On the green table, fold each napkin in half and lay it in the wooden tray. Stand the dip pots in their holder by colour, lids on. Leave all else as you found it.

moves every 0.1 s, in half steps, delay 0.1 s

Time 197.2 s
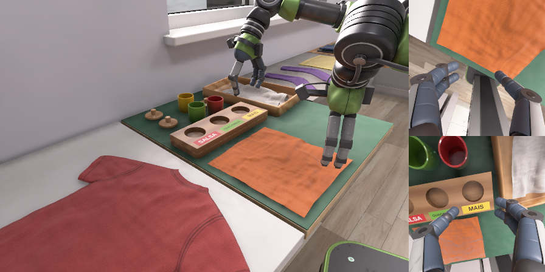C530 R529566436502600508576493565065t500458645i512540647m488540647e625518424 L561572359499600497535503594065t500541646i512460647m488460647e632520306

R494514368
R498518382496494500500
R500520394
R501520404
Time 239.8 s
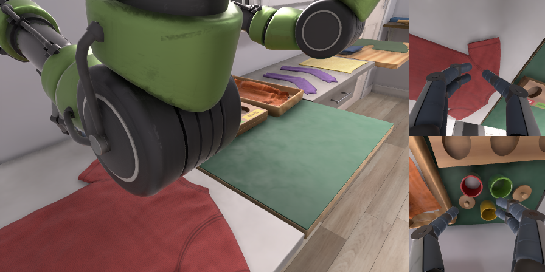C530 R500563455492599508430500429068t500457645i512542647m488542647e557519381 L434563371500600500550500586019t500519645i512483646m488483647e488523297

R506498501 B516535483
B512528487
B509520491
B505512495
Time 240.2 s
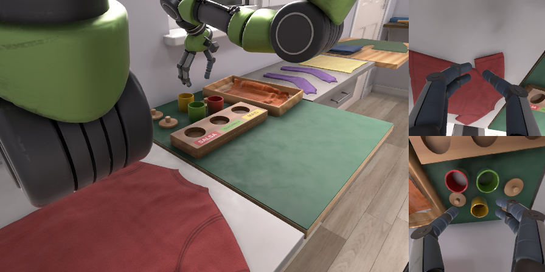C530 R492563452492599509426500432068t500457645i512542647m488542647e545519376 L422563371500600500555500584019t500519645i512483646m488483647e471523295

hold
hold
hold
hold
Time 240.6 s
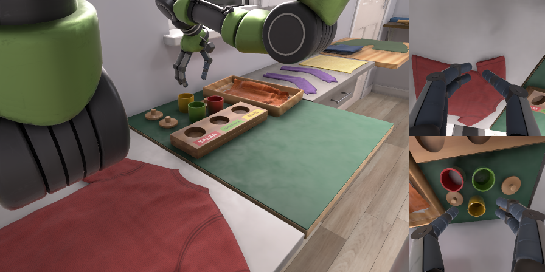C530 R490563452492599509426500433068t500457645i512542647m488542647e543519375 L419563371500600500555500583019t500519645i512483646m488483647e468523295

hold
hold
hold
hold
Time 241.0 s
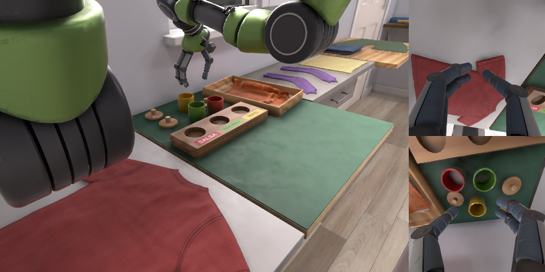C530 R490563452492599509426500433068t500457645i512542647m488542647e543519375 L420563372500600500555500583019t500519645i512483646m488483647e468523295

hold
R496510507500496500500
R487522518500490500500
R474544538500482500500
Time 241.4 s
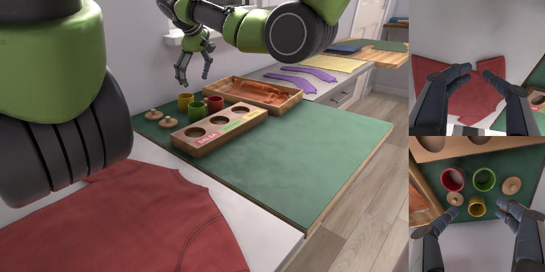C530 R490563452492599509426500433068t500457645i512542647m488542647e543519375 L420562371500600500555500583019t500519645i512483646m488483647e468523295

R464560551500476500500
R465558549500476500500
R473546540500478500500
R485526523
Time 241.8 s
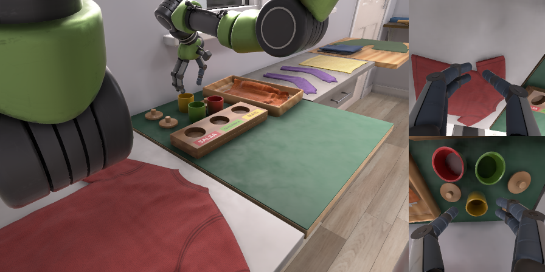C530 R485571459492599507433500425068t500457645i512542647m488542647e539516380 L419563372500600500555500583019t500519645i512483646m488483647e468523295

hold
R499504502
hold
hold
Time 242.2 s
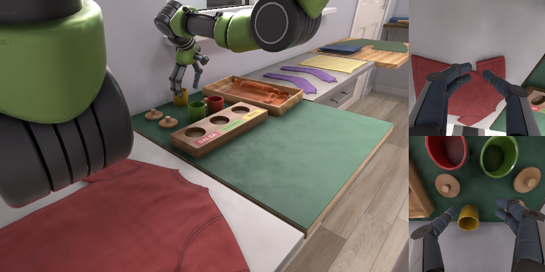C530 R483574462491599507438500421068t500457645i512542647m488542647e537515382 L420562372500600500555500583019t500519645i512483646m488483647e468523295

hold
R498498508505502507500
R495496520513504514500
R491498541525510528500
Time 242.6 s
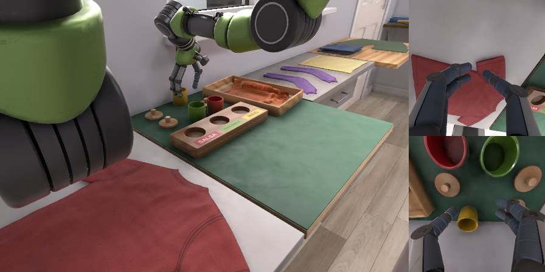C530 R483575462490599508438500422068t500457645i512542647m488542647e537515382 L420563372500600500555500583019t500519645i512483646m488483647e468523295

R488498553534512538500
R487502552533512539500
R488502541528510532500
R492502526516506520500
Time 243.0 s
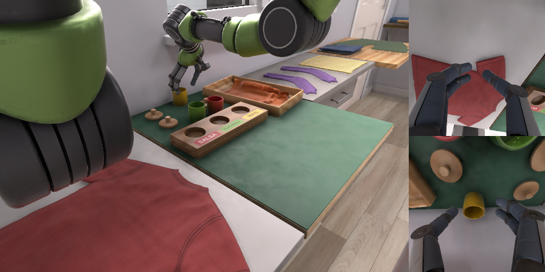C530 R480575470473593524433500426068t500457645i512542647m488542647e541517380 L420562371500600500555500583019t500519645i512483646m488483647e468523295

R498500512
hold
R501498498502500501500
hold
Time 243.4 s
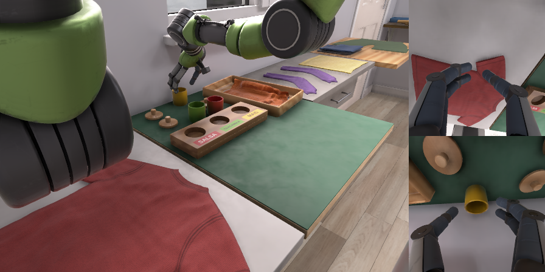C530 R479575473468590529432500427068t500457645i512542647m488542647e543517379 L420563372500600500555500583019t500519645i512483646m488483647e468523295

hold
R498508503
R492518509
R486534517
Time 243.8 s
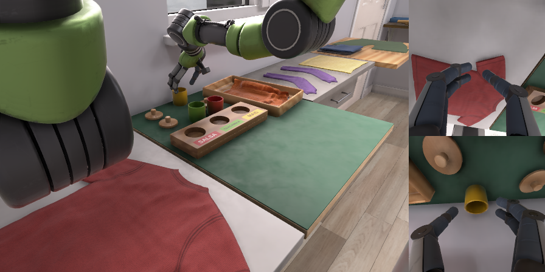C530 R479575473468590530432500427068t500457645i512542647m488542647e543517379 L420562371500600500555500583019t500519645i512483646m488483647e468523295

R482542520
R483542518
R488536514
R493522508
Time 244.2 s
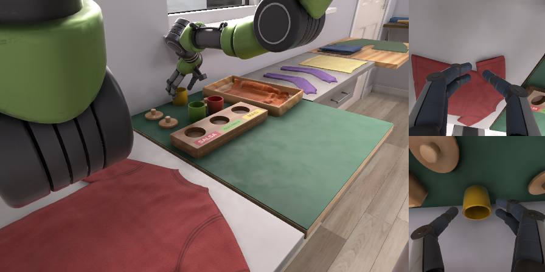C530 R477582476468590530432500427068t500457645i512542647m488542647e539515382 L420563372500600500555500583019t500519645i512483646m488483647e468523295

hold
R500502500502502501500
hold
hold
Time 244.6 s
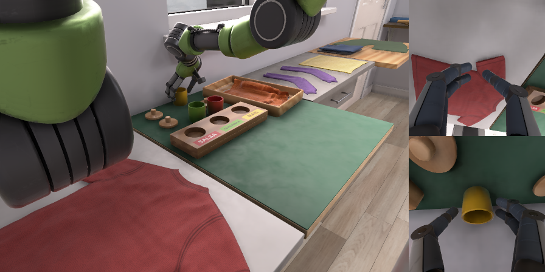C530 R476584477468590530432500427068t500457645i512542647m488542647e538514384 L420562372500600500555500583019t500519645i512483646m488483647e468523295

R501498498500500500500
Rt500504500i500496500m500496500
Rt500512500i500488500m500488500
Rt500512500i500488500
Rt500507500i500493500m500493500
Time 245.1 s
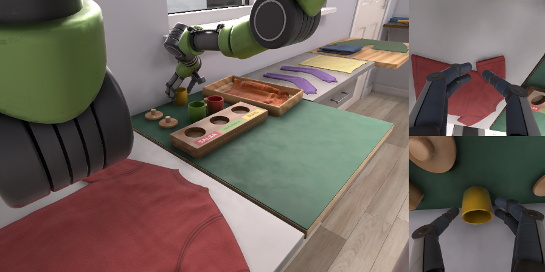C530 R476584477468590530431500427060t500461646i512538647m488538647e538514384 L420563372500600500555500583019t500519645i512483646m488483647e468523295

Rt500503499m500497499
Rt500508498i500495499m500493498
Rt500513497i500492498m500489498
hold
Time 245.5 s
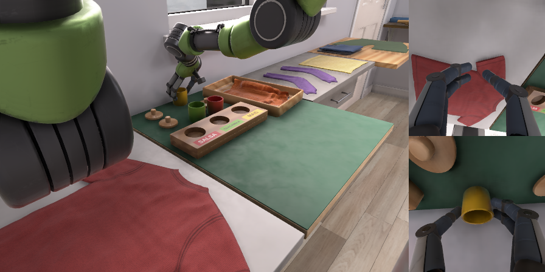C530 R476584477468590530431500427049t500466645i512532647m488533647e538514384 L420562372500600500555500583019t500519645i512483646m488483647e468523295

Rt500513497i500490498m500488498
R505488496t500513497
R512476491
R529452477
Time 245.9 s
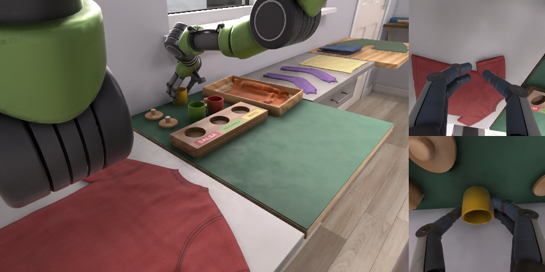C530 R476583477468590530431500427048t500467645i512532646m488533647e538514384 L420563372500600500555500583019t500519645i512483646m488483647e468523295

R547432462500502500500
R568422444500504500500
R587424432
R603436423500506500500
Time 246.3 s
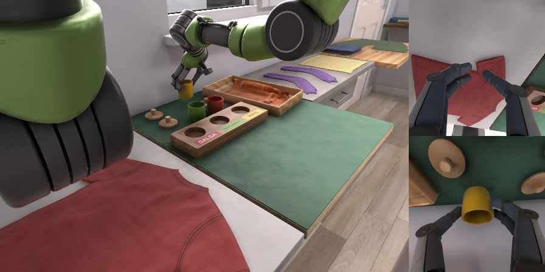C530 R483574471468590531431500428048t500467645i512532646m488533647e544518378 L420563372500600500555500583019t500519645i512483646m488483647e468523295

R612446419
R616460416500506500500
R619472415
R621488416498506499500
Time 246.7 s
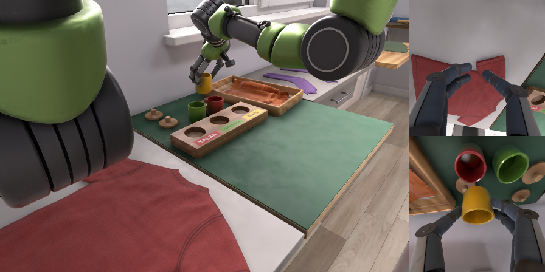C530 R500566459469590532429500430048t500467645i512532646m488533647e557523363 L420562371500600500555500583019t500519645i512483646m488483647e468523295

R621500416498506499500
R612516423
R600526432500504500500
R577530449500504500500
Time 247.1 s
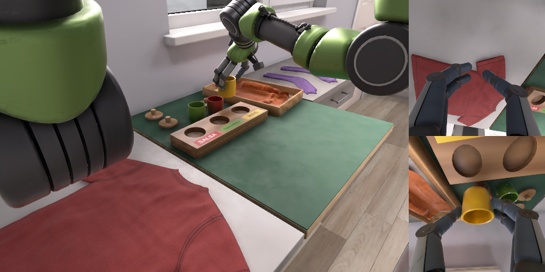C530 R519566447470590532427500432048t500467645i512532646m488533647e569524347 L420562371500600500555500583019t500519645i512483646m488483647e468523295

R552526465
R529516482
hold
hold
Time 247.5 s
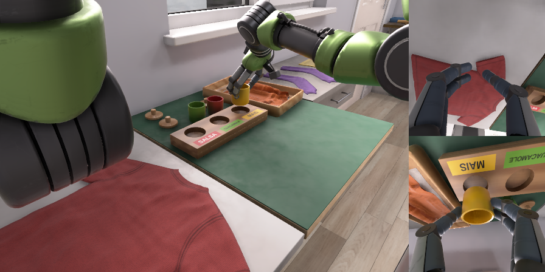C530 R527570441470590532426500433048t500467645i512532646m488533647e575523338 L420562371500600500555500583019t500519645i512483646m488483647e468522295

hold
hold
R501508498
R502516497
R502528497
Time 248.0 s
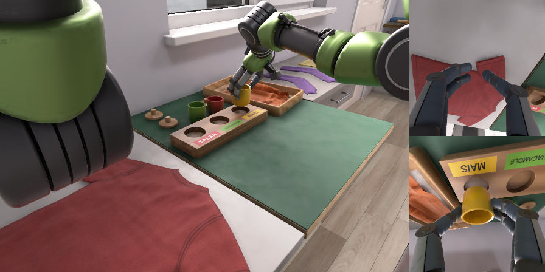C530 R527571441471590532426500433048t500467645i512532646m488533647e575523337 L420562372500600500555500583019t500519645i512483646m488483647e468523295

R500536496
R499540497
R501540498
R501530498
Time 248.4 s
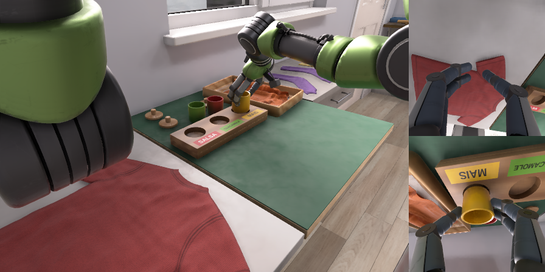C530 R527576441471590532426500433048t500467645i512532646m488533647e575523337 L420562372500600500555500583019t500519645i512483646m488483647e468523295

R501522498
hold
hold
hold
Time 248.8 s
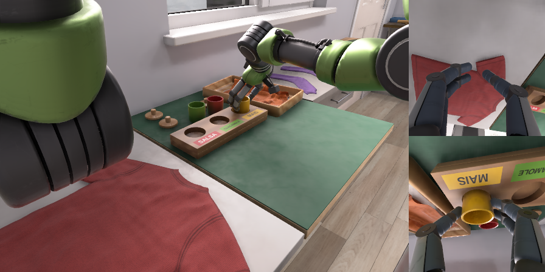C530 R527580441470590532426500433048t500467645i512532646m488533647e575523337 L420562371500600500555500583019t500519645i512483646m488483647e468522295

hold
R503502499500498500500t500506499i500495499m500494499
R503502499500496500500t500499500i500499500m500499500
Rt500498500i500501500m500501500
R503500499t500497500i500503500m500503500
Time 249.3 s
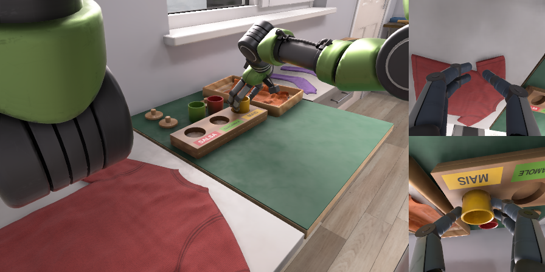C530 R527580441470590532427500432050t500466645i512532646m488534647e575523337 L420563371500600500555500583019t500519645i512483646m488483647e468522295

R501490498500498500500t500497500i500504500m500504500
R501476498t500492500i500509500m500508500
R497454498497494496500
R486438497496486491500
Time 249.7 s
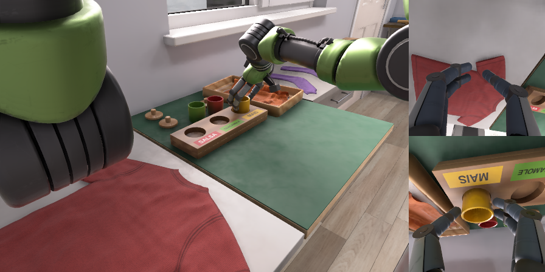C530 R527578441470590532427500431061t500460645i512538646m488539647e575523337 L420563372500600500555500583019t500519645i512483646m488483647e468523295

R459440500490468481500t500498501
R427454503484452471500
R390478507480438461500
R363498510476430457500
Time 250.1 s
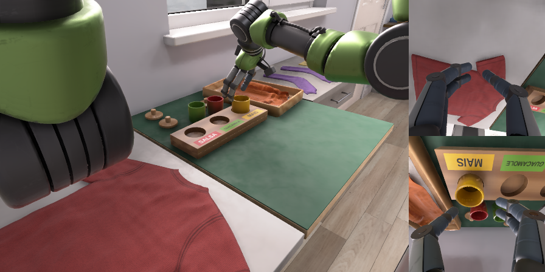C530 R521570441475594522440503420068t500457646i512542646m488542647e573524341 L420562371500600500555500583019t500519645i512483646m488483647e468523295

R353516512476430457500
R359524510479434460500
R389524506484448468500
R425518503489464478500
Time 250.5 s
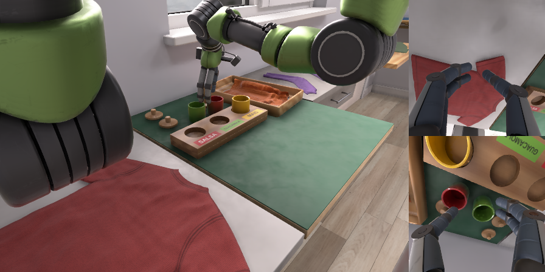C530 R499573442493600504474502404068t500457646i512542646m488542647e560524359 L419563372500600500555500583019t500519645i512483646m488483647e468523295

R461510501
R482504499
hold
hold
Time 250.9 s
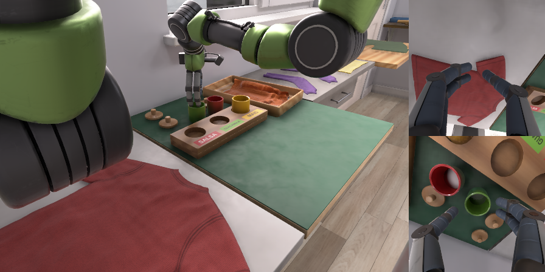C530 R492575443501600500485500401068t500457646i512542646m488542647e552522366 L420562371500600500555500583019t500519645i512483646m488483647e468523295

hold
R500508500
R502520501499498502500
R502534501
R503544499
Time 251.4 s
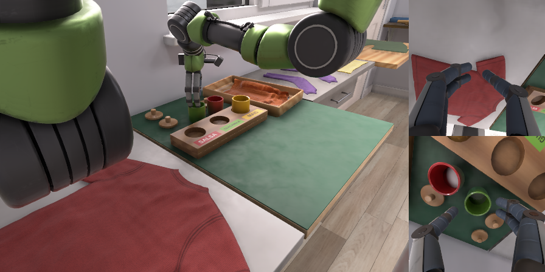C530 R491576443500600500486500401068t500457646i512542646m488542647e552522366 L420563371500600500555500583019t500519645i512483646m488483647e468523295

R501544498
R501536498
R501522498
hold
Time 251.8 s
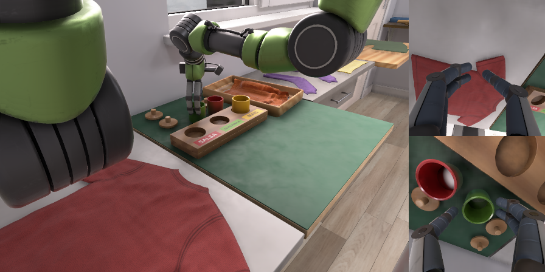C530 R491582443500600499486499401068t500457646i512542646m488542647e552522366 L420562372500600500555500583019t500519645i512483646m488483647e468523295

hold
hold
hold
Rt500508500i500491500m500492500
Rt500512500i500488500m500488500
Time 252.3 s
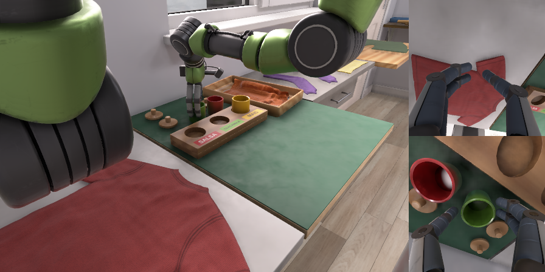C530 R491584443500600500486500401068t500457646i512542646m488542647e552522366 L420562371500600500555500583019t500519645i512483646m488483647e468523295

Rt500512500i500488500m500488500
Rt500502499i500499500m500498500
Rt500505498i500496499m500497499
Rt500510497i500492498m500494498
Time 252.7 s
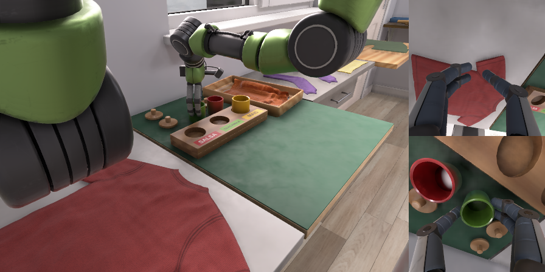C530 R491584443500600500486500401050t500466646i512533647m488533647e552522366 L420563372500600500555500583019t500519645i512483646m488483647e468523295

Rt500513497i500489498m500491498
hold
R500492500t500513498i500489499m500490499
R501484498
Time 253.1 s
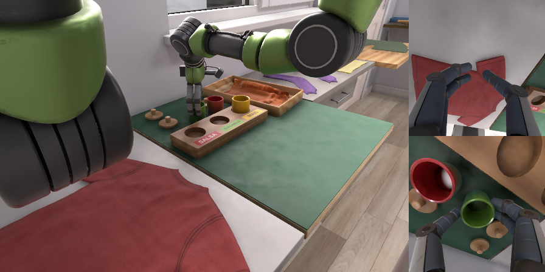C530 R491584443500600500486500401048t500468645i512533646m488532646e552522366 L420563372500600500555500583019t500519645i512483646m488483647e468523295

R505464496i500489498
R511442488i500488498m500490498
R528426470
R550424448
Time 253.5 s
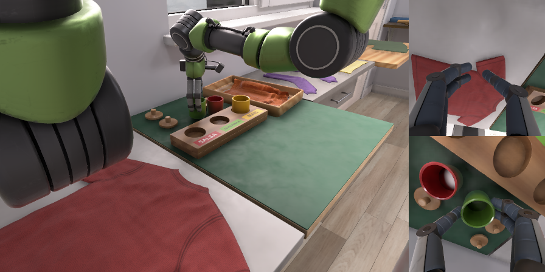C530 R492578442500600500486500401047t500468645i512533647m488532647e552523365 L420563372500600500555500583019t500519645i512483646m488483647e468523295

R569438426
R580462414
R577484420
R560500438501502498500
